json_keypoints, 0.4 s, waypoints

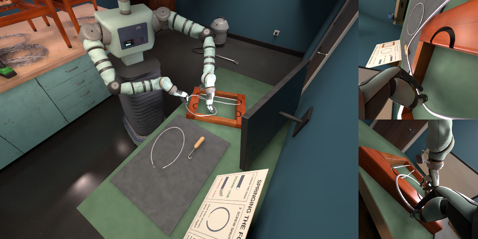R 474 136 37, 25 19 -95, 75 58 31, 0, tips 13 35 105, 14 45 106, 6 38 52. L 627 242 37, 36 28 -89, -61 79 0, 3, tips 13 -28 104, 13 -50 105, 5 -37 63. Base. Camera 1132 -391 834, -53 38 -76, 58 82 1
{"right": {"points": [444.3, 113.8, 151.5, 466.2, 130.3, 34.3, 481.3, 141.9, 40.4], "thumb": [12.7, 35.4, 104.6], "index": [13.9, 44.6, 105.7], "middle": [5.7, 37.8, 52.5]}, "left": {"points": [584.2, 208.4, 143.5, 620.4, 250.7, 36.6, 634.3, 232.7, 36.6], "thumb": [12.6, -28.3, 104.1], "index": [13.3, -50.4, 105.2], "middle": [5.3, -36.9, 62.6]}, "base": [0.0, 0.0, 0.000]}

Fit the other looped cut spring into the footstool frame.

{"right": {"points": [443.7, 113.4, 152.4, 465.7, 130.1, 35.1, 480.7, 141.7, 41.3], "thumb": [19.7, 75.0, 76.7], "index": [23.6, 2.9, 74.0], "middle": [5.7, 36.8, 53.3]}, "left": {"points": [592.6, 220.7, 128.4, 629.0, 263.0, 21.5, 643.0, 245.0, 21.6], "thumb": [13.2, -27.6, 104.4], "index": [13.2, -51.0, 105.5], "middle": [4.6, -36.8, 62.2]}, "base": [-0.1, 0.2, 0.000]}
